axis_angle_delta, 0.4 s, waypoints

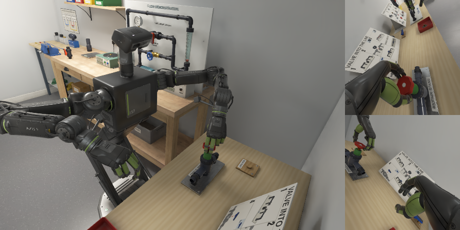R 406 -323 221, 31 14 -94, 86 38 34, 30, tips 15 24 124, 24 69 125, 7 70 125, -10 40 66, -21 39 60. L 501 33 171, 0 0 -100, -41 91 0, 49, tips 15 -10 124, 24 -74 125, 5 -74 125, -10 -42 56, -22 -41 51. Base. Camera 773 -592 713, -52 68 -51, 77 63 5

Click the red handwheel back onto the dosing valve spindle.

right position: -0.1 0.0 0.0; gripper: 3.0; thumb: 0.0 0.0 0.0; index: 0.0 0.0 0.0; ring: 0.0 0.0 0.0; little: 0.0 0.0 -0.1
left position: -0.1 0.0 -1.3; rotation: 0.71 0.69 -0.13 0.1; gripper: 3.4; thumb: 0.5 -4.6 -1.3; index: -0.3 2.0 -0.5; middle: 0.0 1.8 -0.7; ring: 0.0 0.0 0.0; little: 0.0 0.0 0.0
base: 0.0 0.0 0.0
